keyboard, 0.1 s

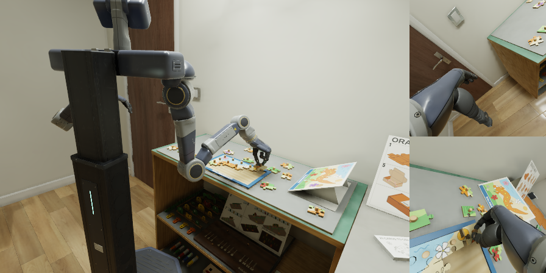R 288 452 960, 3 100 1, 100 -3 -1, 0, tips 15 38 124, 16 59 125, 6 45 63, -10 43 56, -22 42 51. L -518 325 1365, 3 100 2, -76 4 -64, 96, tips 15 12 123, 21 -106 124, 4 -106 125, -13 -107 122, -28 -104 102. Base. Camera 518, 1 32 95, 100 -4 0

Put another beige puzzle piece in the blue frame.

-
